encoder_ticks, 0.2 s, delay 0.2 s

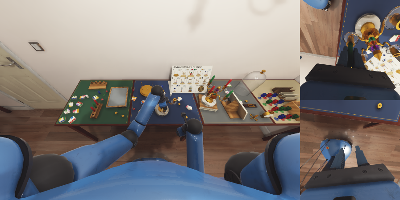R joints 0 -20 142 0 -111 163, 319 -216 992, 18 0 -98, 28 -96 5, 35. L joints -32 26 87 15 -99 -49, 517 -125 1005, 6 -34 -94, 100 9 3, 18. Torso joints 766. Base. Head -1 54. Camera 103 -1 1681, 58 -1 -81, -1 -100 0
2049,1819,3662,2049,781,3905,35,1683,2346,3043,2219,919,1493,18,766,0,0,2048,2041,2667

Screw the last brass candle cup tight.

2049,1819,3661,2049,780,3905,35,1684,2347,3040,2220,920,1492,33,765,0,0,2048,2042,2667
